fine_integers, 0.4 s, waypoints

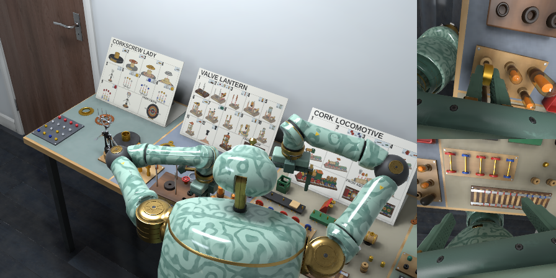R 398 -105 244, 0 0 -100, 0 -100 0, 110. L 410 168 69, 1 0 -100, 95 -32 1, 13. Base. Camera -797 -149 1299, 77 20 -60, 26 -96 2
39836,-10490,24440,-31416,-2,32,11000,40970,16847,6857,25463,18353,99,1283,0,0,0

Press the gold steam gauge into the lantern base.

39819,-10479,24445,-31416,-3,18,11000,43516,23357,10289,25059,18987,38,0,-1,-1,0
